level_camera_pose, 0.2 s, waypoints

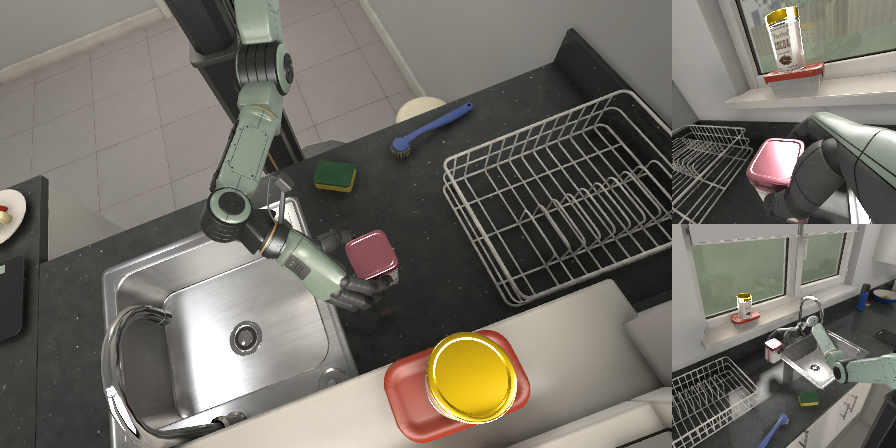R -46 642 216, 68 67 29, 39 0 -92, 69, tips 19 12 149, 27 100 150, 5 100 150, -16 99 146. Camera 813, -15 90 41, 99 17 0
R489661304568567529539500408069t500500500i500500500m500500500r500500500

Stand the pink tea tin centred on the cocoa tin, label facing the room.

R490649302572567520527500404054t501517498i500491499m500494499r500498500
